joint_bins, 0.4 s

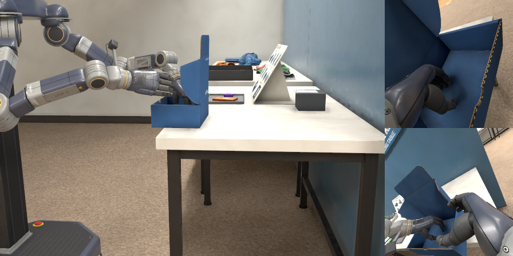R joints 64 42 -69 93 86 -40 35, 575 -144 942, 19 94 -29, 98 -19 2, 76, tips 15 1 124, 22 93 125, 4 92 125, -12 93 122, -28 94 107. L joints 16 60 -59 61 55 -62 -10, 630 32 797, 0 0 -100, -74 67 1, 35, tips 15 -21 124, 21 -70 125, 4 -72 125, -13 -74 122, -27 -76 109. Torso joints 490. Base. Camera 853 -1531 1090, -12 97 -21, 99 12 -1

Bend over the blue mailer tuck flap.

124 166 128 147 98 103 153 203 128 128 128 128 128 128 128 128 128 128 128 128 128 128 128 128 128 128 128 128 128 128 94 128 128 128 128 128 128 128 128 128 128 128 128 128 128 128 128 128 128 128
